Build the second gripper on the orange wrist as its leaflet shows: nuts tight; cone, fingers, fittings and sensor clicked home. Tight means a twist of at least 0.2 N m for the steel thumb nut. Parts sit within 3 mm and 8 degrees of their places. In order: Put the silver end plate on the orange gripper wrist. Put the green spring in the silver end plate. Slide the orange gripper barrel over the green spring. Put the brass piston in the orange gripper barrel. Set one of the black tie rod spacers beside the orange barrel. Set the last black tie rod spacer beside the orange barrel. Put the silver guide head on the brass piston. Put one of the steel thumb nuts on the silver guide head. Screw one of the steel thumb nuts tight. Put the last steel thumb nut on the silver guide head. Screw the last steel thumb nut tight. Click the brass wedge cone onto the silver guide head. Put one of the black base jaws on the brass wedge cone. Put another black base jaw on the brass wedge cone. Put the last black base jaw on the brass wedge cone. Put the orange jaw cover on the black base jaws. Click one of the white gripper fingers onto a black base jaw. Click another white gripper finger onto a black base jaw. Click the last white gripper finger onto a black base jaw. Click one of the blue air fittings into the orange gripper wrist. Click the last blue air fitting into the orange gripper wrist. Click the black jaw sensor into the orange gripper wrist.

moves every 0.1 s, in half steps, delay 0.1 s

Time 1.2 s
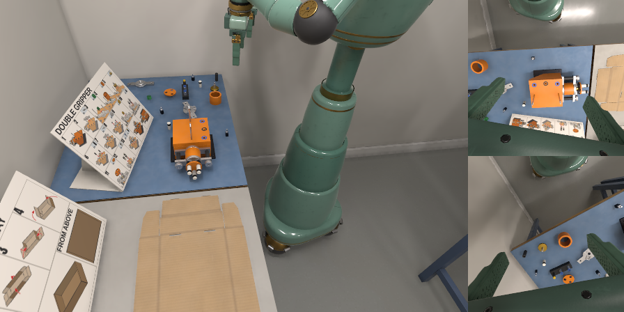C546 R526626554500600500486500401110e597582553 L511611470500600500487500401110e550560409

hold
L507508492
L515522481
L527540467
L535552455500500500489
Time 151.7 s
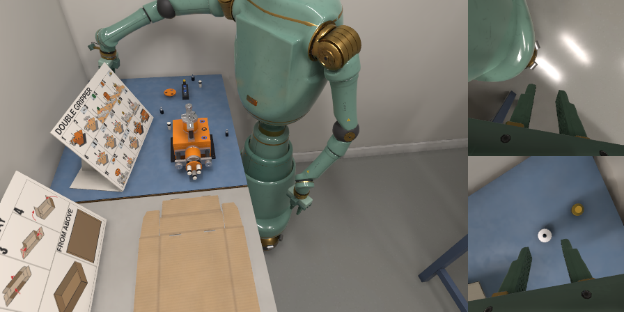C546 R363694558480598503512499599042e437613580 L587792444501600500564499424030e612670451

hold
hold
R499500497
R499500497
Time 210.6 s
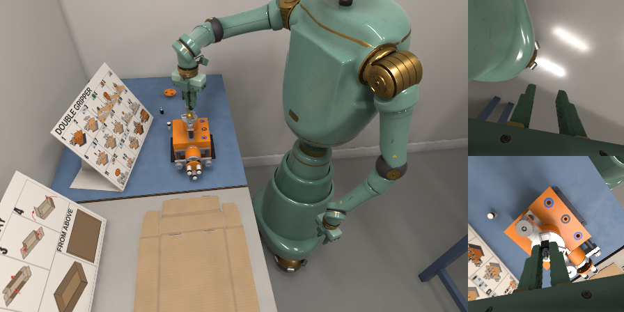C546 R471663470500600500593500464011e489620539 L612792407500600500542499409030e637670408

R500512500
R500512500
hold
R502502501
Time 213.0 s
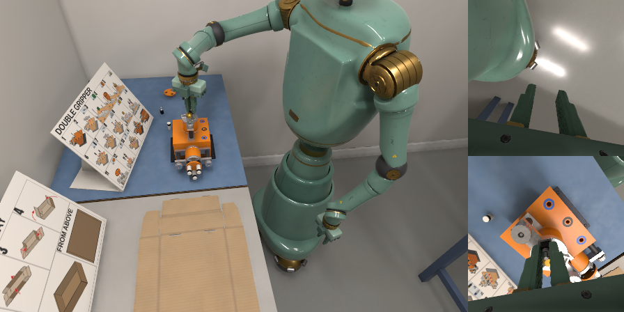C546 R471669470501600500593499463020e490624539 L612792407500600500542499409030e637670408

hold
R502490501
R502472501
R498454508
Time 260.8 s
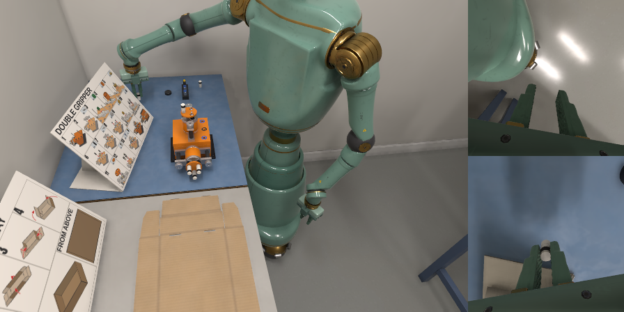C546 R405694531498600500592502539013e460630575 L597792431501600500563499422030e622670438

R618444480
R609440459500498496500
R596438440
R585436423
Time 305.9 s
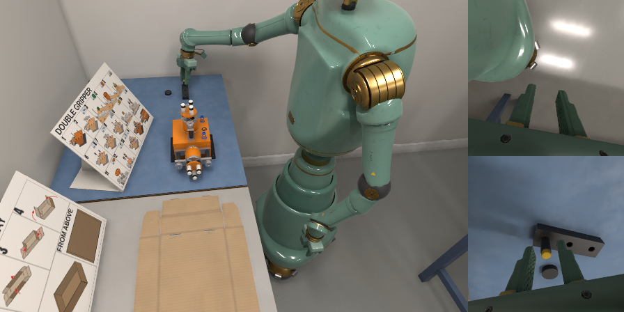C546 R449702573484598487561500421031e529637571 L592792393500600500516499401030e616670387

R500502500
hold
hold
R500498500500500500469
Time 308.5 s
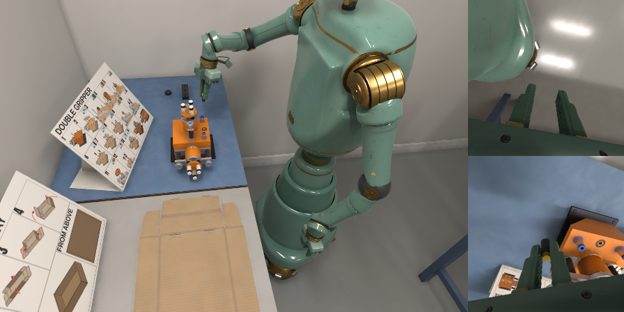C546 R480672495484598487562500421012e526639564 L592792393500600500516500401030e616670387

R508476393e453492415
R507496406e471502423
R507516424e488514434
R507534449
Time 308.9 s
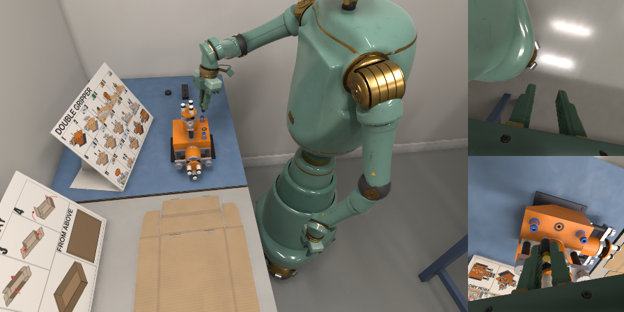C546 R482669473484598488562500422012e515638546 L592792393500600500516500401030e616669387

R504544472
R502542488
R500532496
R500516500
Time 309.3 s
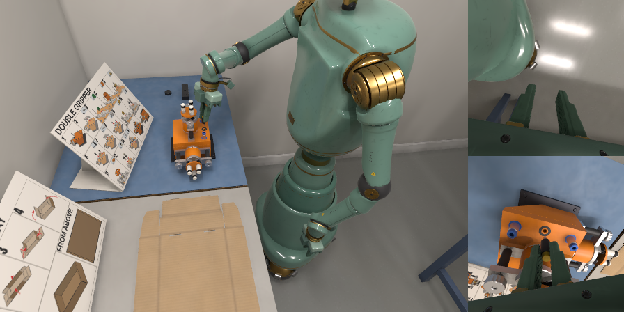C546 R482677467484598487562500422012e517643539 L592792393500600500516499401030e617670387

hold
R502500501
hold
R500500500
R500502500
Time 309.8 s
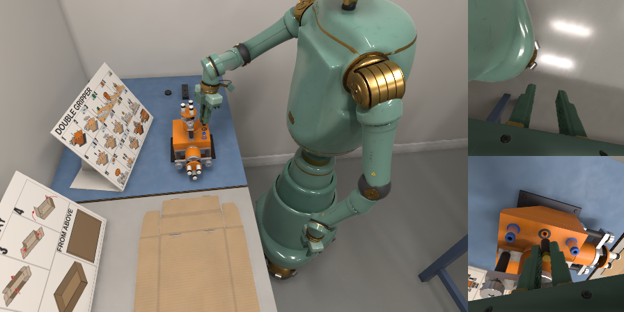C546 R482679467484598487562500422012e518645539 L592792393500600500516499401030e617670387

R502504501499500497500
R502508501
R499510502
R500510500
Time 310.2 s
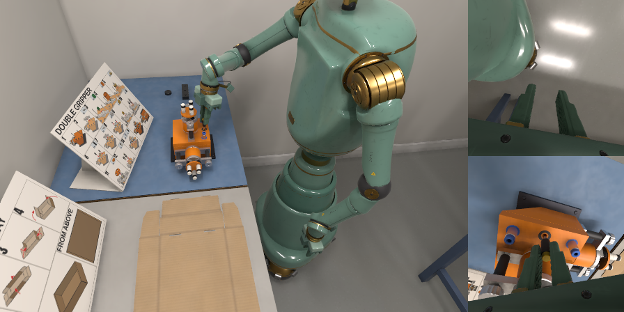C546 R482680468485598487562499422012e518645539 L592792393500600500516499401030e616670387

R502510501
R502512501
R500512500
R500512500
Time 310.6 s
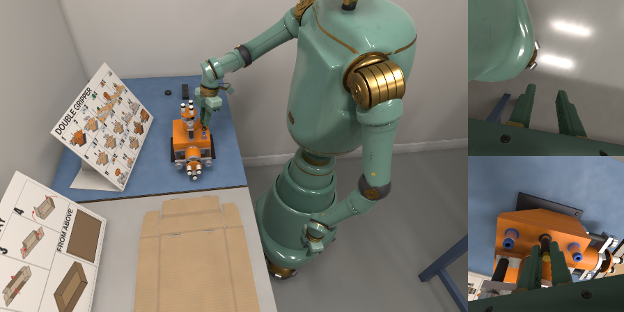C546 R482683468485598487562499422012e519646539 L592792393500600500516499401030e616670387

R500508500
hold
hold
R502504501500500500500
R502508501
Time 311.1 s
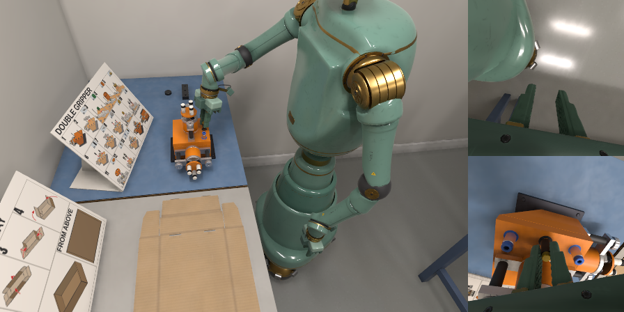C546 R482684468484598487562499422012e520647539 L592792393500600500516499401030e616670387

R500512500
R500514500
R500518500
R500520500
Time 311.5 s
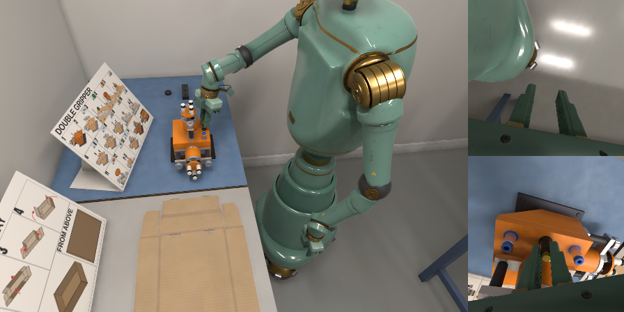C546 R482684468484598486562499422012e520647539 L592792393500600499516499401030e616670387

R500520500
R502522501
R498500499500500500500
R498500499501500498500
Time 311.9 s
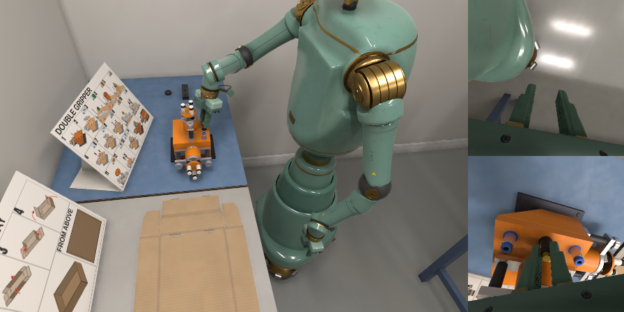C546 R482684467483598486562500422012e520647539 L592792393500600499516499401030e616670387

hold
hold
hold
hold
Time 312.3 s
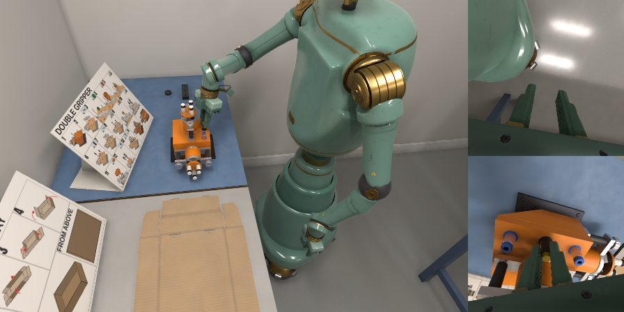C546 R482684467484598487562499422012e520647539 L592792393500600499516499401030e617670387

R500498500
R500496500
hold
hold
R500498500
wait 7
R500500500500500500510
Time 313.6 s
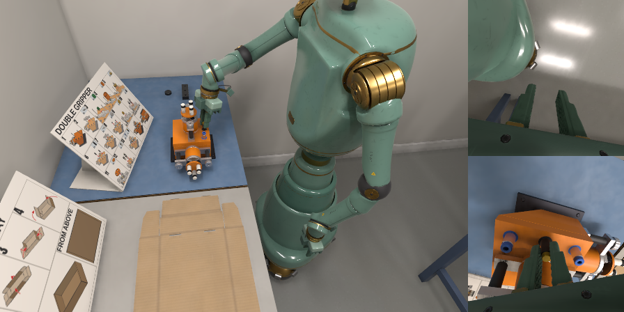C546 R482684467484598486562499422012e520647539 L592792393500600500516499401030e617670387

R500500500500500500508
hold
hold
R502494501
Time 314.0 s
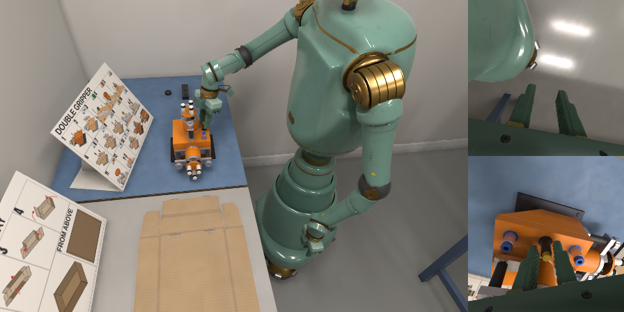C546 R482684467484598486562499422020e520647539 L592792393500600500516499401030e617670387

R502474501
R504454500
R514436499
R528426499501500498508
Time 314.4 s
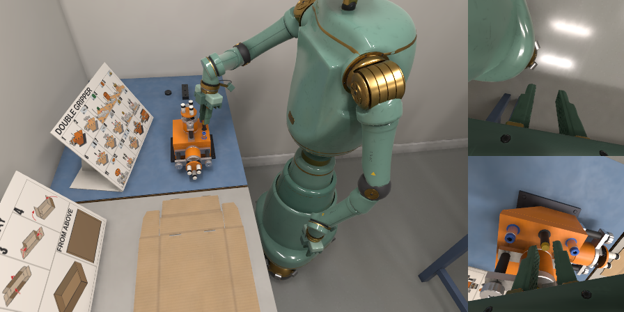C546 R483677467484598486562499422020e518645539 L592792393500600500516499401030e616670387

R539418499
R547418498501500498520
R546424500e468440505
R543432500e473442504
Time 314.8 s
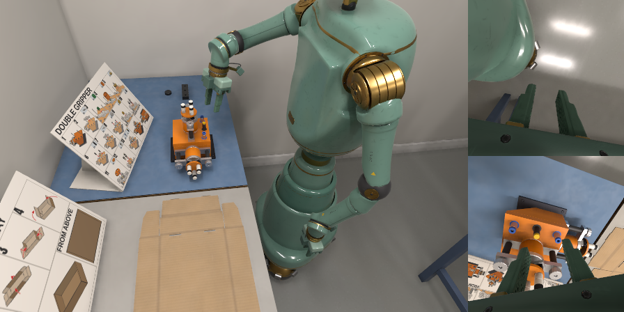C546 R491660467484598487562500422045e511633541 L592792393500600500516499401030e616670387

R534444500e477446501
R528452499e481452501
R522464501
R515474501
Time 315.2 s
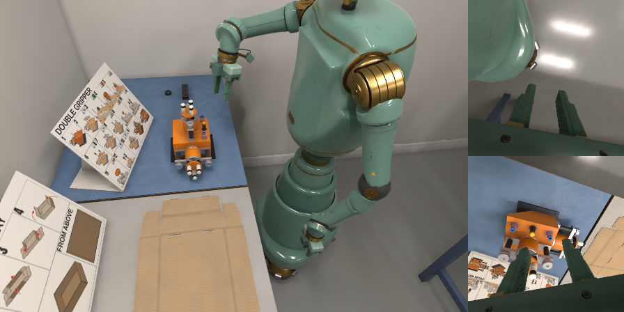C546 R498649467484598487562499422045e506622542 L592792393500600500516499401030e616670387

R509488500500500500500
hold
hold
hold
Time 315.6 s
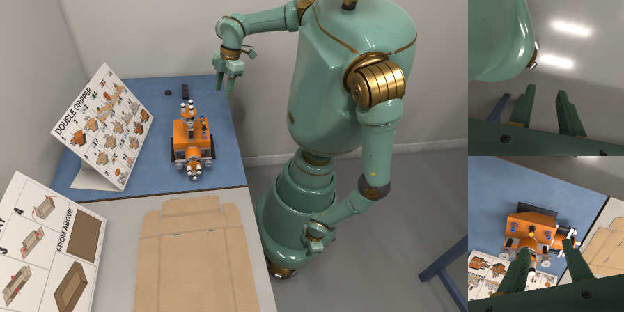C546 R500646467484598487562500422045e504618542 L592792393500600500516499401030e616669387

hold
hold
hold
hold
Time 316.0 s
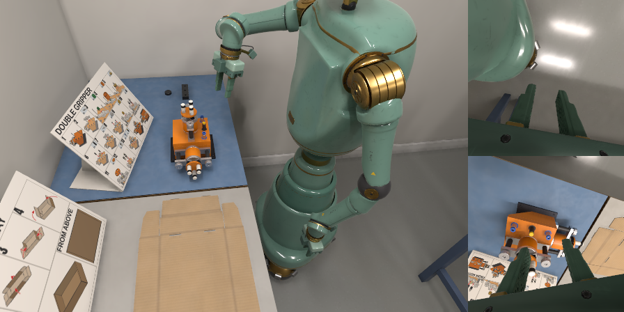C546 R500646467484598487562499422045e504618542 L592792393500600500516499401030e616669387

hold
hold
hold
hold
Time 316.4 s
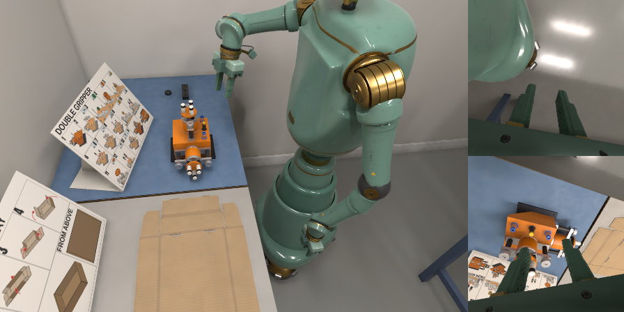C546 R500646467484598487562499422045e504618542 L592792393500600500516499401030e616669387

done
